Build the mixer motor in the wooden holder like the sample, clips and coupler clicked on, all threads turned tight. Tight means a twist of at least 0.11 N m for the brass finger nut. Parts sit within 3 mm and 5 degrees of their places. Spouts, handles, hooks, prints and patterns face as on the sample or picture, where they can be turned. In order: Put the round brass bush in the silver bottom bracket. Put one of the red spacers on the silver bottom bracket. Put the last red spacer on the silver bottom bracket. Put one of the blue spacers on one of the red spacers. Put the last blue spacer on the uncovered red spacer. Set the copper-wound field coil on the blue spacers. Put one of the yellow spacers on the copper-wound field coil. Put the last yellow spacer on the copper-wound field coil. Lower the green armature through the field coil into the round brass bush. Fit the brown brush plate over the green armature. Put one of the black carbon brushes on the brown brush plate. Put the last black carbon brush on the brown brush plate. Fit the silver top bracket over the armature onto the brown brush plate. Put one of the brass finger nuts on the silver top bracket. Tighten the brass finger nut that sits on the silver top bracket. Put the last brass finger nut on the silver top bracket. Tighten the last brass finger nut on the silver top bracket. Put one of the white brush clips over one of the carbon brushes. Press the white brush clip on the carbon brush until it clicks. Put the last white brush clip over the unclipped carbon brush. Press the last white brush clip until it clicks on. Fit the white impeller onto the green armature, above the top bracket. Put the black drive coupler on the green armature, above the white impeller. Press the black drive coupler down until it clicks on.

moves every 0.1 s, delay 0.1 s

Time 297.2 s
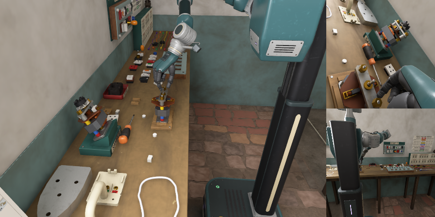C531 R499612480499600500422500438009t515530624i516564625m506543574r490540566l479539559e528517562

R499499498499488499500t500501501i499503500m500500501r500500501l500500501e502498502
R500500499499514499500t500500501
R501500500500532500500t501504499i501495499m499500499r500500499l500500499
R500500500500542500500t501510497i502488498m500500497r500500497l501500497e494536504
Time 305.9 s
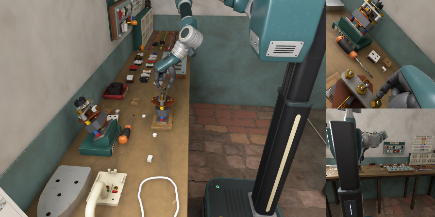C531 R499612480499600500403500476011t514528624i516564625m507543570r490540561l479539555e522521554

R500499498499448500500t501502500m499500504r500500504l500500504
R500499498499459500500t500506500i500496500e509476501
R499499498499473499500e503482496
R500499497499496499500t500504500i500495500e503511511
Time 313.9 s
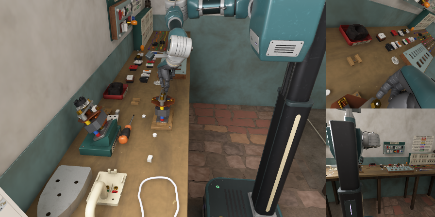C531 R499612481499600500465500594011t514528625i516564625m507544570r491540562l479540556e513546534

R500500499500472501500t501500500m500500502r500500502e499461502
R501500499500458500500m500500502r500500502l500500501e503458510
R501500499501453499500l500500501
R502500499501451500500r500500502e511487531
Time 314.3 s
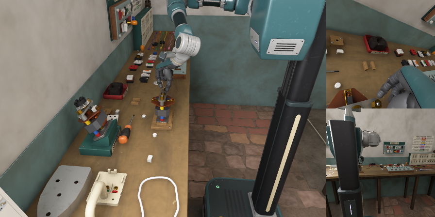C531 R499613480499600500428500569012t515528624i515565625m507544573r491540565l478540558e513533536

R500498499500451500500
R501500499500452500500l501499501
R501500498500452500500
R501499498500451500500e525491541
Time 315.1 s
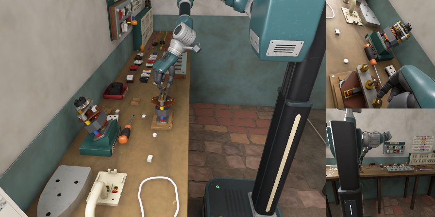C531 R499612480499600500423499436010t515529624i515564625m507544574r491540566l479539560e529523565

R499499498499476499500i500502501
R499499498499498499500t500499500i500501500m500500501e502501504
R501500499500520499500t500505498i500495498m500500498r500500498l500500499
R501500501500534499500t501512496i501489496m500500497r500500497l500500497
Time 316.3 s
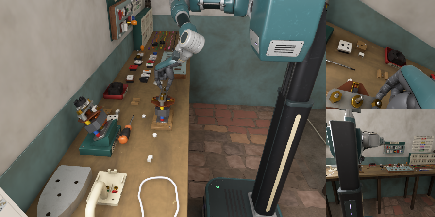C531 R498613480500600498416501554004t515533624i516559625m506544567r490540559l478541553e517539548

R501500500502548500500t500506498i500495498m500500499r500500499l500500499
R501500500501533500500t500499500i500499500m500500501r500500501l500500501
R501500500501518501500i500501500
R502500500500508501500t500499500i500502500
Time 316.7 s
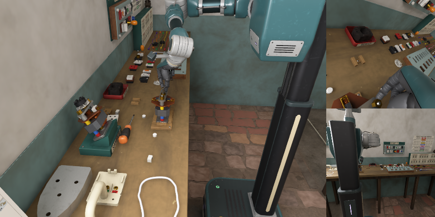C531 R498613480500600500462500592006t515532624i516560625m506544566r490540559l478541553e513544535

R501500500500502500500t501499500i500502500
R501500499
Rt500499500
R500499499500487500500e500485501
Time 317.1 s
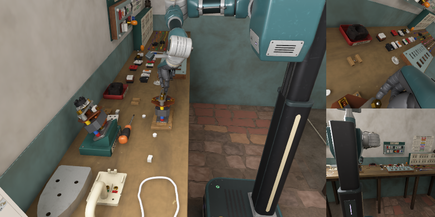C531 R499613480499600500465500594008t515530624i516561625m506544567r490540560l478541554e513544534

R500500499500465500500
R501499499500450501500t500499500i499502500m500500502r500500502l501499502
R502500499500445500500r500500503l501498503
R501499499500444500500t500499500i499503500m500501503r500500504l500499504
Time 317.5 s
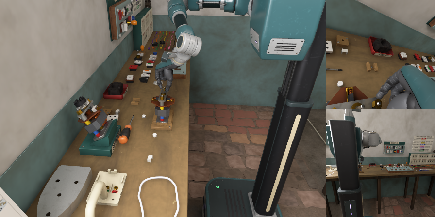C531 R498613480499600500422499562009t515529624i516563625m506544568r490540561l479540555e514536539

R501499499500444500500m500500502r500501503l500499503
R501499499500445501500m500500502r500500502
R501499499500445501500m500500502r500500502l500500502
R501499498500445500500t500501500i500501500m500499504
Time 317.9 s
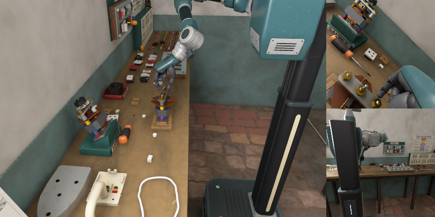C531 R499613480499600500401499485011t515529624i515565625m507544571r490540565l478539558e521527555

R500499498500446500500t501505499i501497499m500499502l501500500
R500499498499453500500t500503501i500498501m500499502l501500500
R499499499499467499500t500503501
R499499498499489499500t500502501i500498501e503492498
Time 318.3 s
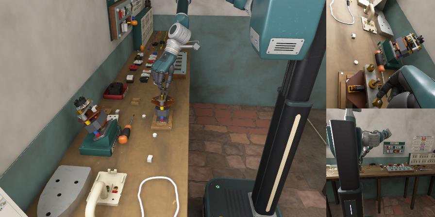C531 R499613480499600500437499422007t515532624i516564625m507543574r490540566l479539559e529516563

R500499498499518499500t500503500i500494500
R502500500500538499500t500506498i500495498e501544517
R500499501500549500500t502511497i501492497m500500497r500500498l500500498
R499500499500554501500t501513496i502486495r500500497e481529482
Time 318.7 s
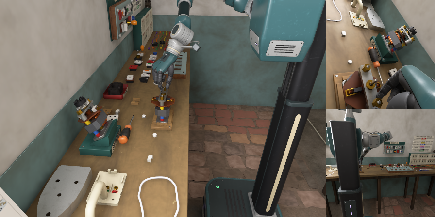C531 R499612480500600499417500445004t515534624i515562626m507543574r490540566l479539559e530523566

R500499499500556501500t501512496m500500497r500500497l501500497
R500499499501556500500t501513496m500500497r500500497
R500500499501556500500m500500497r500500497l501501498e475513454
R500499500501556500500m500500497r500500497l500500498
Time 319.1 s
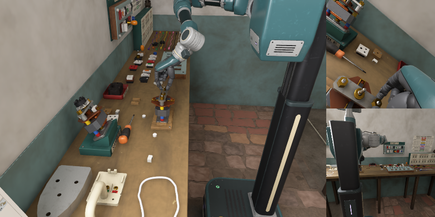C531 R499613480500600498403500524003t515534624i516560625m507544570r490540562l479539556e520534554

R501499500502556499500m500500497r500500497l500500498
R500499500501554499500t501511497i502490497l500500498
R500499500501542500500t500504499i500496499m500500501r500501500l500501500
R501499500502527501500t500499500i500501500r500500502l500500501
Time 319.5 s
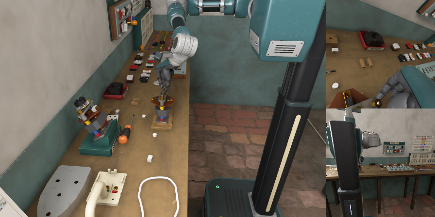C531 R498613480500600499449501586003t514533625i516559625m507544567r490540559l479540553e514542538

R501500500501514501500i500502500
Rt501499500i500502500l501500501
Rt501499500i500503500
Rt501497500i500503500
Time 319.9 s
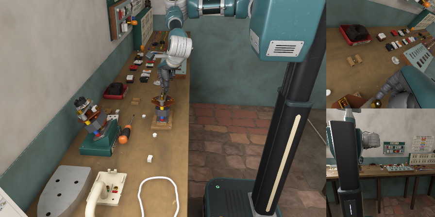C531 R499613481499600500465500594007t514531625i516561625m507544568r491540561l479540555e513545534

hold
R501499499500498500500t500498499i499501500
R501499499500482500500m500500502r500500501l500500501e498472499
R500500499501464500500i499501500m500499503r500500502l500500502e500453504
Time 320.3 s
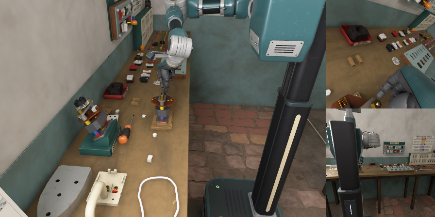C531 R498613481499600500461500592011t515528624i515564625m507544568r491540561l479540555e513545535

R501499500501454500500m500499503l500500503
R502500499500452500500i500501500m499500502r500500502l500500502e510482529
R501500499500451500500m499500502r500500502l500500502
R500499499500451500500r500500502
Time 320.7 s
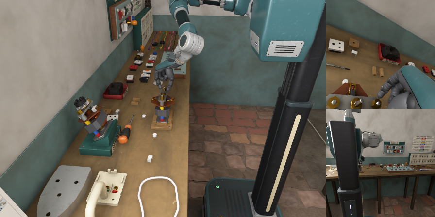C531 R498613480499600500412499548012t515528624i515565625m506543572r491540564l479540558e515531540

R501498499500452500500m500501502l500499501
R502499498500452500500r499500501l500499501
R502499498500451500500e525496541
R501499498500451500500t501501500i500499500e524499536
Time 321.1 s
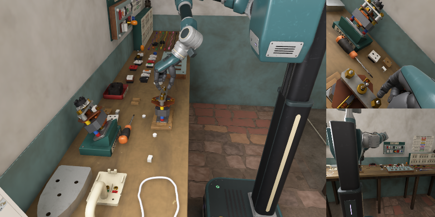C531 R499613480499600500403499477012t515528624i515565625m506543574r490540565l479539559e523524556

R500500499500452500500t500502500i500498500
R500500499499454500500t501506499i501494499m500500498r500501499l500500498
R499499498499468500500t500502500i500497500m500500501r500500501l501500500
R499498498499486499500t500502501i500501500m500500501
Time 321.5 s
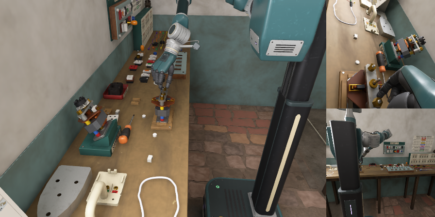C531 R499612480499600500440499420007t515531623i516563625m506544573r490540565l478539559e530517564

R500500498499509499500t499501501r500500501l500500501e503518512
R500500500500528500500t500503500
R501500502500538500500t501503499i500497500
R500499499500546500500t501507498i501491498m500500498r500500498l500500498e490534496
